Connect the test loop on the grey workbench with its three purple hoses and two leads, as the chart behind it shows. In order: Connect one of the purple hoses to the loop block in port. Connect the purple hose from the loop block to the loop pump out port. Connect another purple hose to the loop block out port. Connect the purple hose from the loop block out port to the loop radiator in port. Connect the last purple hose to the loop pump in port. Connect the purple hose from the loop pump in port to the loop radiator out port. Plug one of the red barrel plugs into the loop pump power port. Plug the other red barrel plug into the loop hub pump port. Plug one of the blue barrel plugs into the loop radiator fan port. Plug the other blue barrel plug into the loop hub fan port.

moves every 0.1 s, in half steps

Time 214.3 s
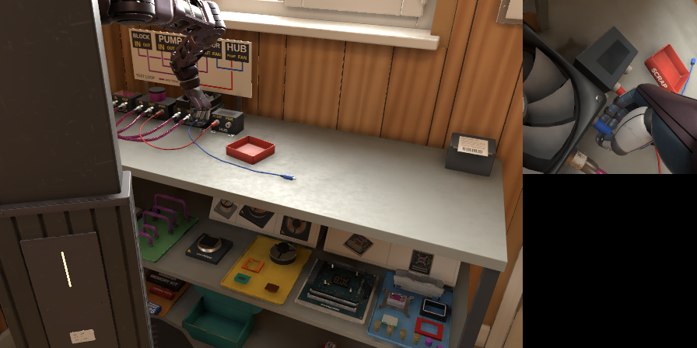C529 R448639596469594514586534461012t513527604i521551605m505551605r492534555l482533550e464553548

Rt500503500m500501500
Rt500505499i499496499m500498499
Rt501515495i499490497m500492497r500500498l500500498
R499500498t503524489i498485494m499487493
Rt503525488i497484494m499486493r500500497l501500498
Rt503526487i497484494m499486493l501500498
Rr500500498
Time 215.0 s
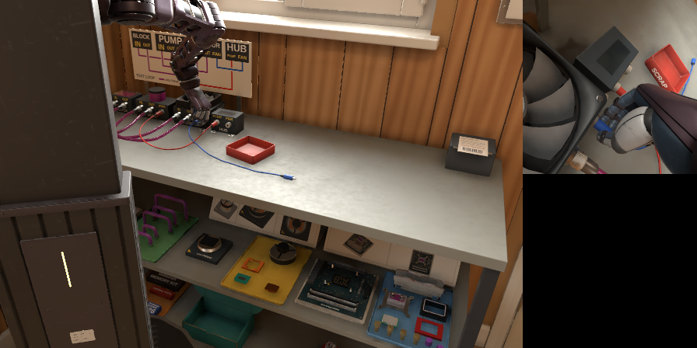C529 R448639597469594514586534461007t513530604i521549605m504549605r492534552l483533547e464553548

Rr500500498l500500498
Rr500500498l500500498
hold
Rr500500498l500500498
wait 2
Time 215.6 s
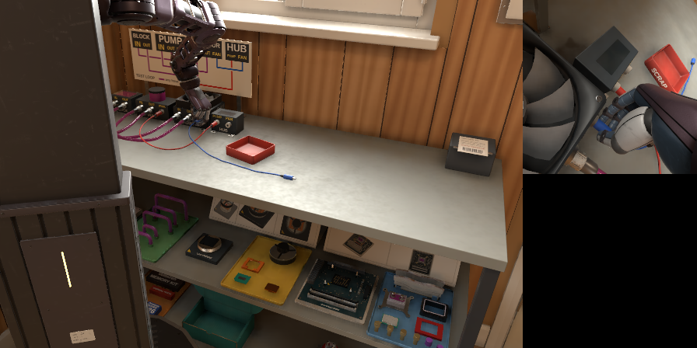C529 R448639596469594514586534461007t513530604i521549606m504549605r492534550l482533545e464553548

Rt501514495i498492497m500493497
R500498500t501500500i500499500m500499500r500500501l500500501
Rt500498500i500502500m500502500
Rt500496500i500504500m500504500
Rt500494500i500508500m500507500r500500502l500500501
Rt500494500i499507499m501507500r500500503l500500501
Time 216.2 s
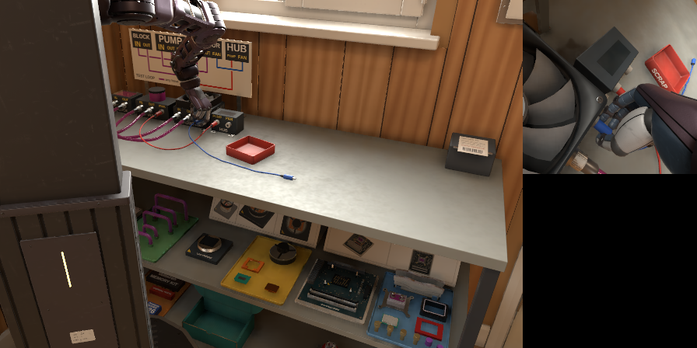C529 R448639597469594514586534461016t513526604i521554606m504554605r492534550l482533545e464553548

Ri499504499m501503500r500500503l500500501
Ri499501500r500501503l500500501
Rr500500502l500500501
R501492496l500500501
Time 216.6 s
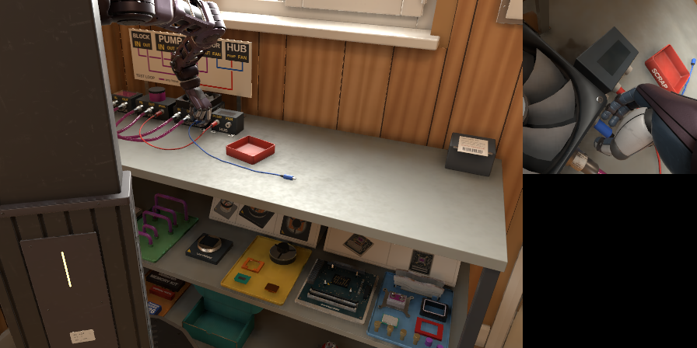C529 R448639597469594514586534461024t512521604i520558605m505557605r492534554l482533547e464553548

R504480494i500499500r500500502l500500501
R507466491i499500500m500501500l500500501
R505456485l501500501e529458498
R500452477t500498501i500502500m500503500l501500503e531454497
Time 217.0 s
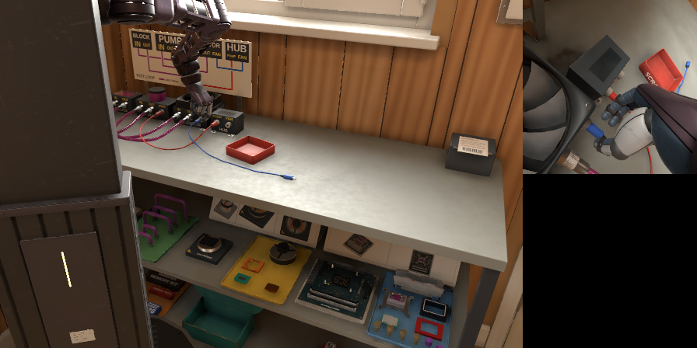C529 R449635596469594514586534462024t512521604i520558606m505557605r492534555l482533548e468548548

R492452471l500500501e528456496
R487456469t500497500i500503500m500503500l500500501e527464492
R486466473l500500501e518472496
R491476482i500501500e510476498
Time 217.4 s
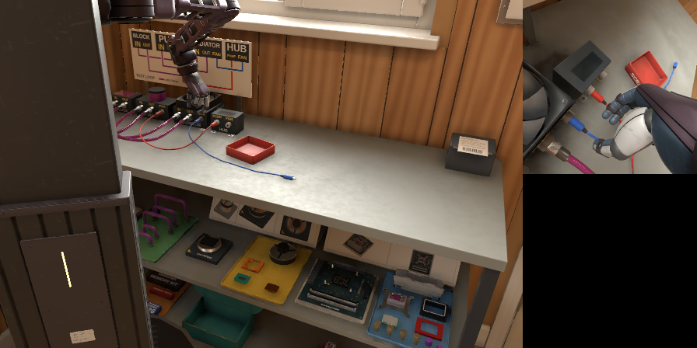C529 R448625590469594514586534462030t512519604i520560606m505561605r492534556l482533549e473540547

R495488491
hold
hold
hold
B500500498
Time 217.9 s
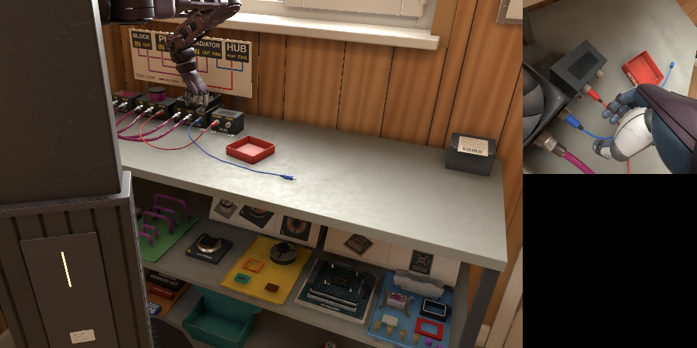C529 R447624589469594514586534461030t512518604i520561606m505561605r492534556l482533550e474538547

B499499489
B498497472
B496495457
B496494453
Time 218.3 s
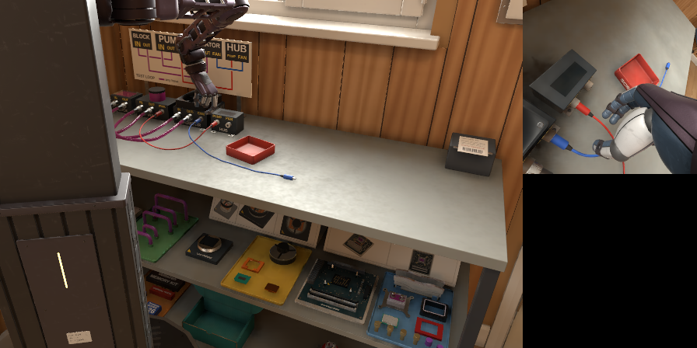C529 R458624585470594516583534455031t512518604i520561606m505561605r492534556l482533550e481538541

B497495460
B498497477
hold
hold
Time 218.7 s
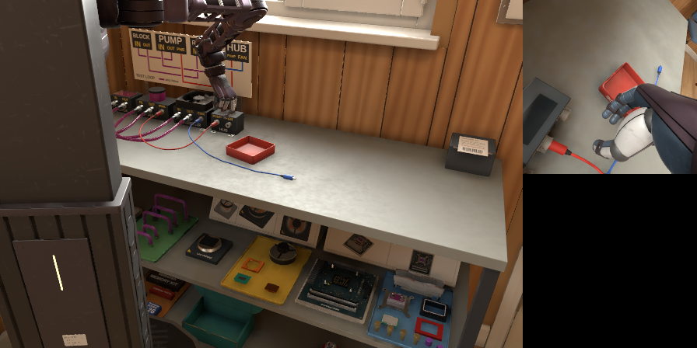C529 R470624579471594519579534449031t512518604i520561606m505561605r492534556l482533550e489538533

hold
hold
hold
R505498488499506498500
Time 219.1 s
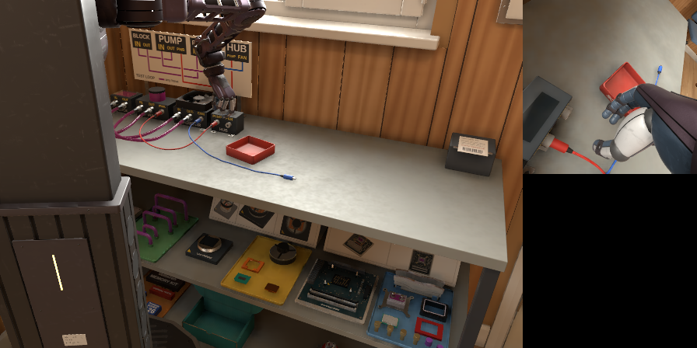C529 R469624579471594518579534449031t512518604i520561606m505561605r492534556l482533550e489538534

R513496477498514496500
R525494462497522495500
R532494451495530496500
R539494445494534494500e530486475
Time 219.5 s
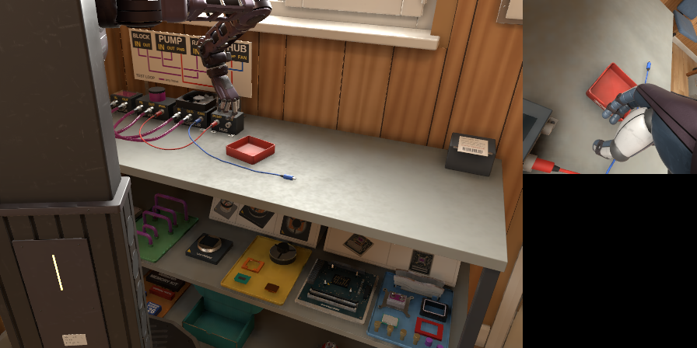C529 R473623574476595520574531440031t512518604i520561606m505561605r492534556l482533550e493537530

R541494441493538492500e526478477
R542494439492538493500
R540496440493538495500
R541500441491538496500
